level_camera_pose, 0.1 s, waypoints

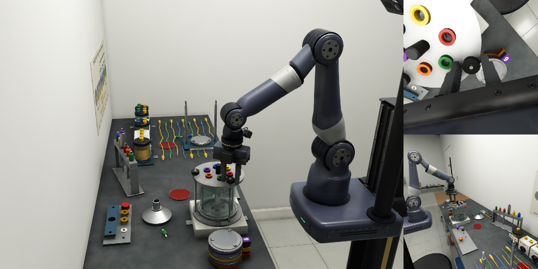R 97 646 1134, -1 100 0, 91 1 -41, 35. Base. Camera 1713, 0 39 92, 100 0 0
R524661533499600500591501459035 B500500500

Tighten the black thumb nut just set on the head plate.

R524662533499600501599501487035 B500501500
